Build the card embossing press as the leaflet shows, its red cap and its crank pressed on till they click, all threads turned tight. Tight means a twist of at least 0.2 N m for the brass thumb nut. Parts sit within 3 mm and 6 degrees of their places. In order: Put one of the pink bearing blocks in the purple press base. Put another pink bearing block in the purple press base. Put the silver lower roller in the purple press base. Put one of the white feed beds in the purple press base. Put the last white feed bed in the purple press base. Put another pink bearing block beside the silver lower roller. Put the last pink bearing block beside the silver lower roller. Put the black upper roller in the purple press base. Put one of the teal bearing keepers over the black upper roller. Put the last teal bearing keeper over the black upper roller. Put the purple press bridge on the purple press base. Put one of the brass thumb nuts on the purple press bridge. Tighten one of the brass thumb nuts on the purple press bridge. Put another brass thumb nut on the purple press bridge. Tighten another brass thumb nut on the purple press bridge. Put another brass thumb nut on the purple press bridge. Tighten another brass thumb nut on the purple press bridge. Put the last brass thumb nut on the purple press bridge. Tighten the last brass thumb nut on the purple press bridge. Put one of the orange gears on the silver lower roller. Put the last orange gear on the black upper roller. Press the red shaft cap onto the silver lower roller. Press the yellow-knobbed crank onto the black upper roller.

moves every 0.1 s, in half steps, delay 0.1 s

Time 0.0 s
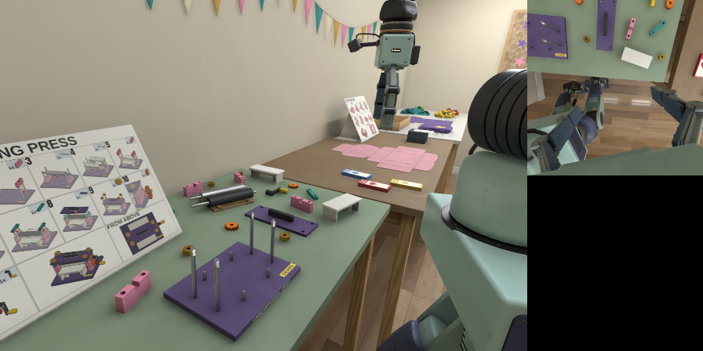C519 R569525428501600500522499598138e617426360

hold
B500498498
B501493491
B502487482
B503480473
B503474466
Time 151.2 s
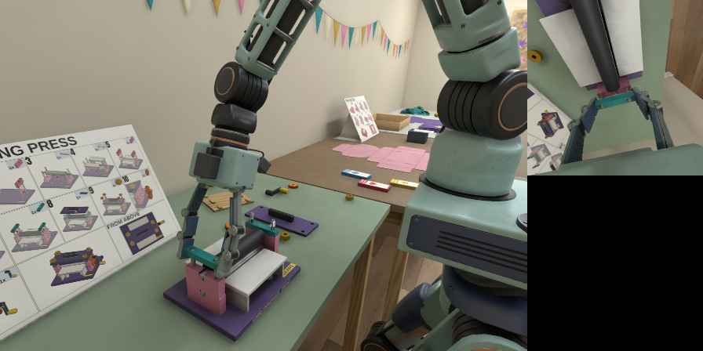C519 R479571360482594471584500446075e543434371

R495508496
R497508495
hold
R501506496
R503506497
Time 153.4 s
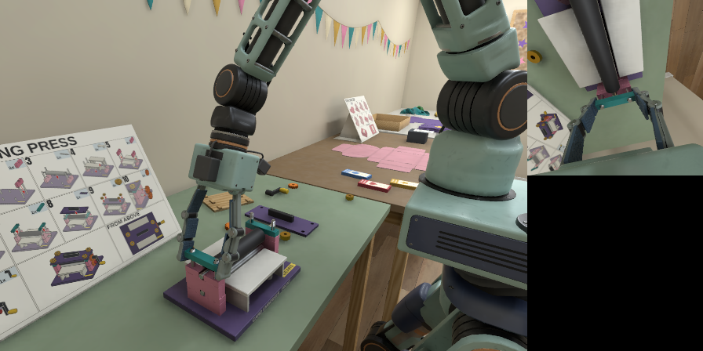C519 R479572360482594471584500446074e543435371

R498506499
hold
R499502502
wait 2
R498504499
R498508499
hold
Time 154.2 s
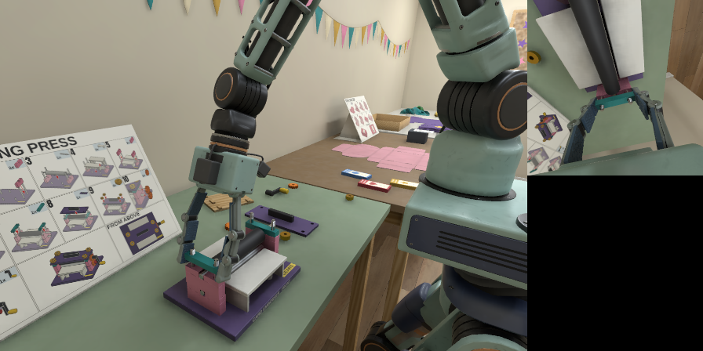C519 R479573360482594471584500446075e542435371

R500508500
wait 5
R498508501
R496508501
hold
R497506497
R499506498
R501506498
R502506501
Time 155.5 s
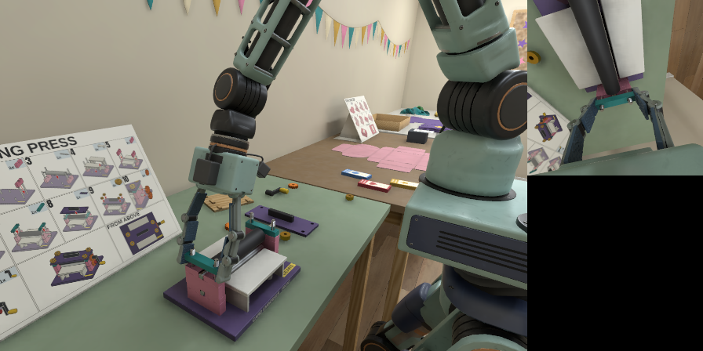C519 R479574360482594471584500446075e542435371

R501506502
hold
R499506504
R497506503
R496506501
hold
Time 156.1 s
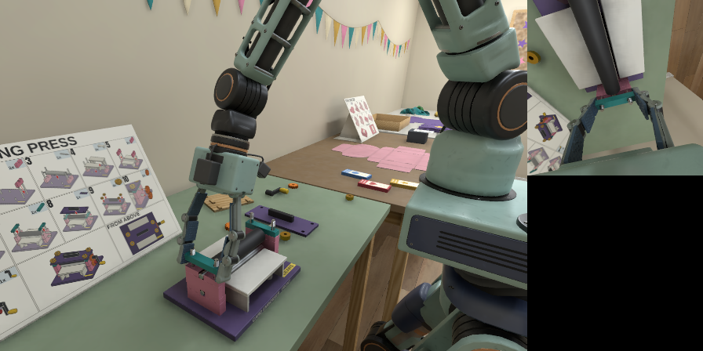C519 R479574360482594471584500446075e541435372

R498506499
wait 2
R496506501
R493506502
R494506500
R494506498
R495506496
R497506495
R499506496
R501506496
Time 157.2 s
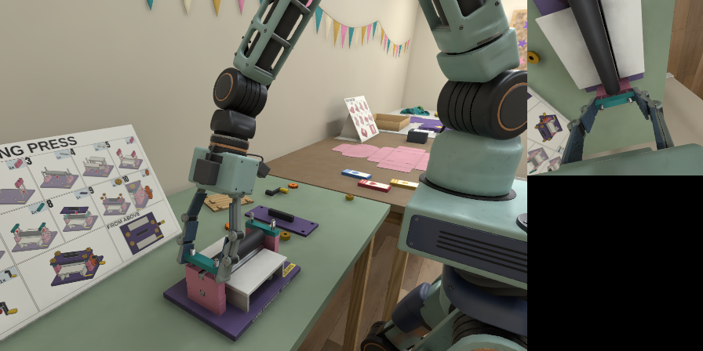C519 R479574360482594472584500446075e542435371

R503506497
R504506499
R504506501
R503506503
R501506504
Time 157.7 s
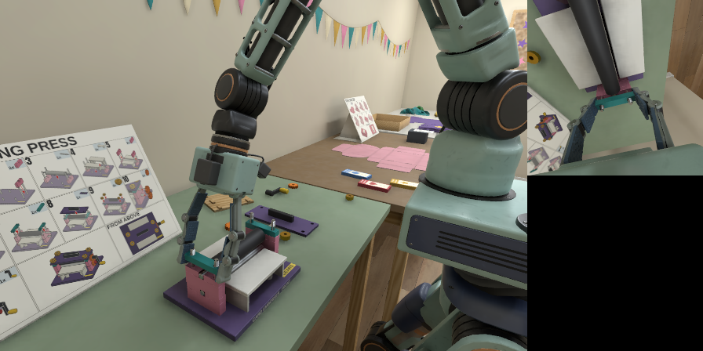C519 R479574360482594471584500446075e542435372

R500506506
R498506506
R494506505
hold
R493506502
R496506501
R498506499
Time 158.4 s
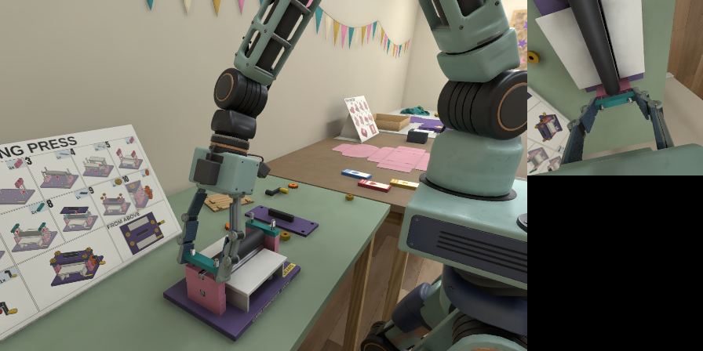C519 R479574360482594471584500446075e541435372

hold
hold
R499498502
R499488502
R500468500
R500452500
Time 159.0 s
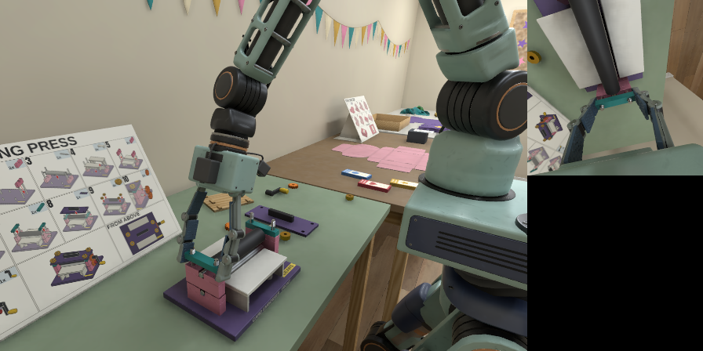C519 R479572360482594471584500446075e542435372

R500446500
R502448501
R502460501
R502476501
R502490501
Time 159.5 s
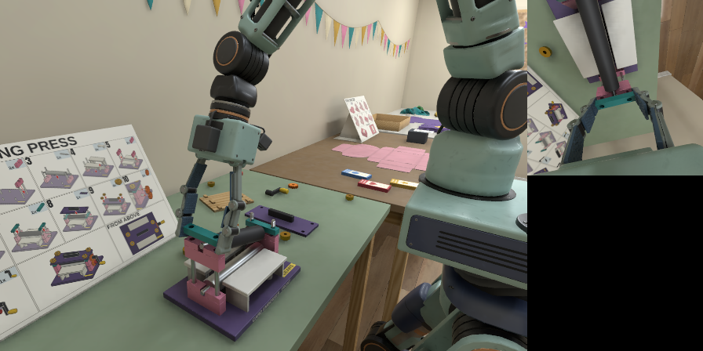C519 R479560360482594471584500446075e551430371

hold
hold
hold
hold
hold
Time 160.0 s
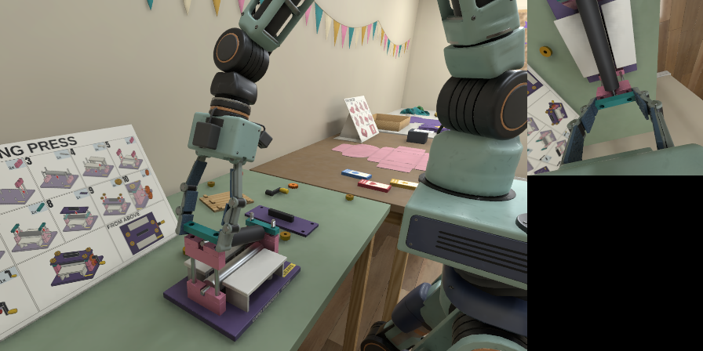C519 R479560360482594471584500446075e552429371

R502498501
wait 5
R500516500
R499532502
R499542502
R498556499
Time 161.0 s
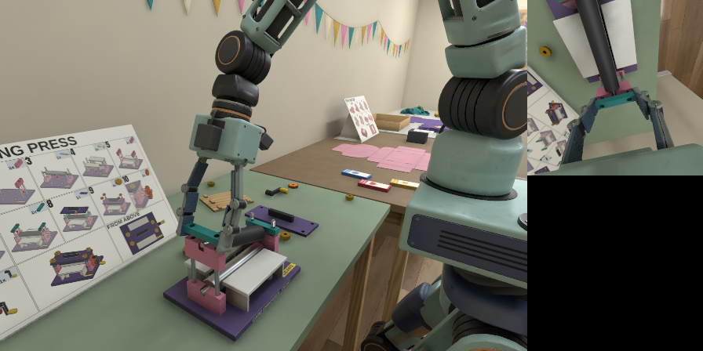C519 R480560360481594471584500446075e551429372

R498566499
R497550497
R499510502
R499504504
hold
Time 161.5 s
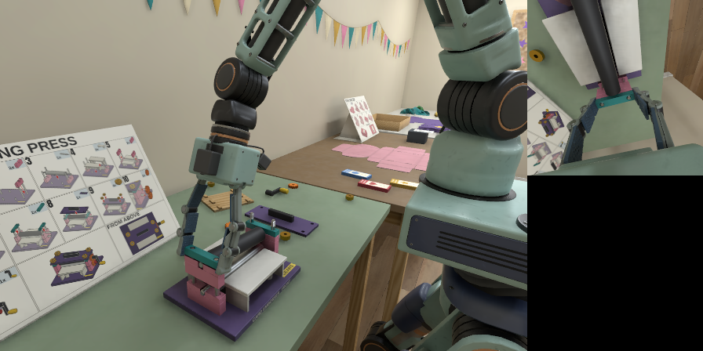C519 R479570360482594471584500446075e544433372

hold
R499506504
R499512504
R499516504
R499518504
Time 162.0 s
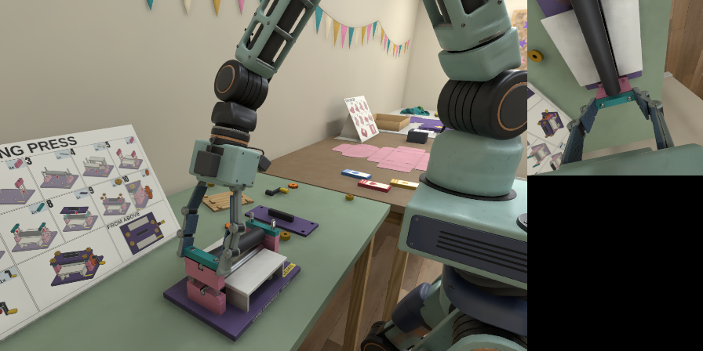C519 R479571360482594471584500446075e544434372

hold
hold
hold
hold
R499508504502500501510
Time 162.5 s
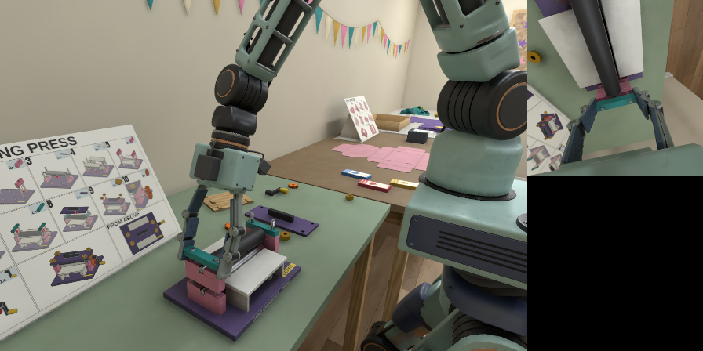C519 R479572360482594471584500446075e543435372

hold
hold
hold
R501498498
R501490498
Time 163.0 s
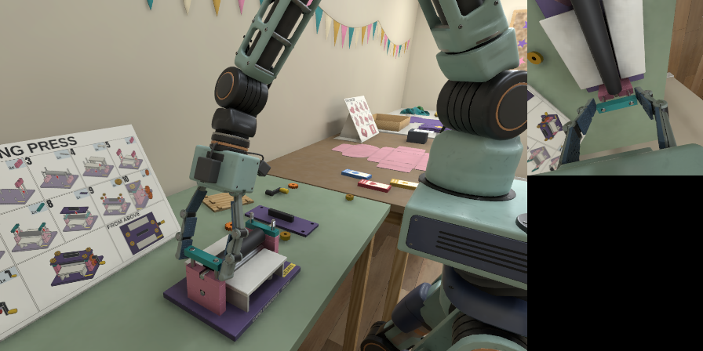C519 R479573361482594471584500446085e542435373

R501478498
R502474499
R502478499e516492490
R501488498
hold
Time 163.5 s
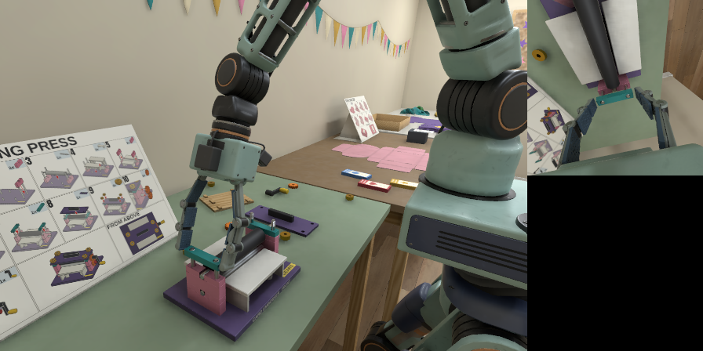C519 R479568360482594471584500446085e546432371

hold
hold
hold
R500500500
hold
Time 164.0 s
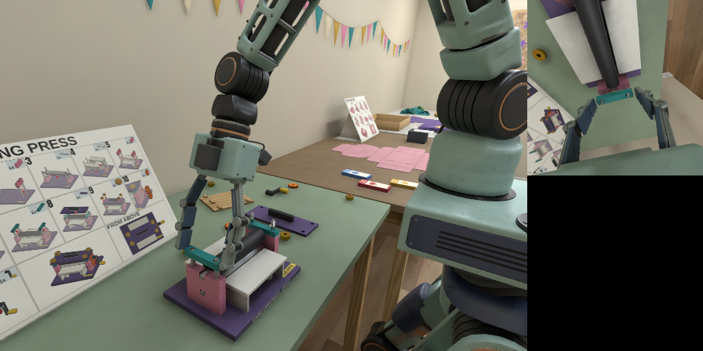C519 R479568360482594471584500446085e546432371

hold
hold
R500500500500500500460
R500500500500500500460
R500500500500500500460
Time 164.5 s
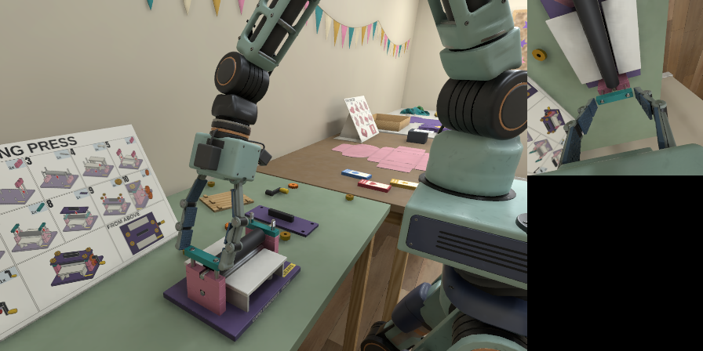C519 R479568360482594471584500446079e546432371

R500500500500500500460
R500500500500500500490
R500500500500500500490
R500500500500500500490
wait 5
R501498498
R501500498
R501504498
